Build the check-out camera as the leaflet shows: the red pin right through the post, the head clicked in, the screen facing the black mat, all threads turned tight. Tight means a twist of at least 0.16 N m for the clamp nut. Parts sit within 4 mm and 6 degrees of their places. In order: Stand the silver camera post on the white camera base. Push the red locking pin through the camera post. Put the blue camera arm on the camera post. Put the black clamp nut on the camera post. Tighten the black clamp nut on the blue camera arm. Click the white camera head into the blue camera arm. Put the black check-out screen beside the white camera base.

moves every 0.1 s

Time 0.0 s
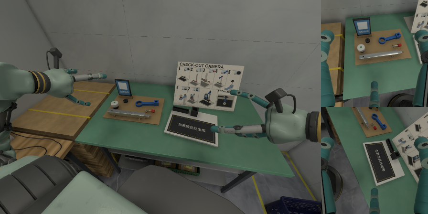C543 R553567311446556563581512558142t500418647i571541647m429541647e630580246 L426564353526554580590457500142t500582647i571459647m429459647e373587285 E526543

R500499498 L500498498
B500502496
B499507485
R500499499 L500499499 B498515469
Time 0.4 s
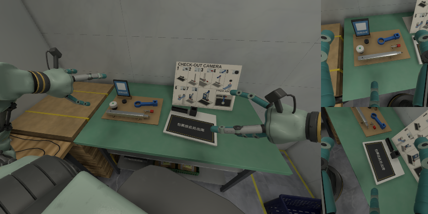C543 R553567310447556563581512557142t500418647i571541647m429541647e629580246 L426563354527554580590457499142t500582647i571459647m429459647e372587286 E526543

B498523453
B498530441
B498534431
B498537425
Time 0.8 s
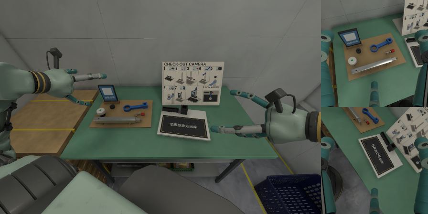C543 R554570310448557564582512556142t500418647i571541647m429541647e630583247 L428567356528554580590457498142t500582647i571459647m429459647e374591285 E526543

B498538422
B498538423
B498535428
B499531437
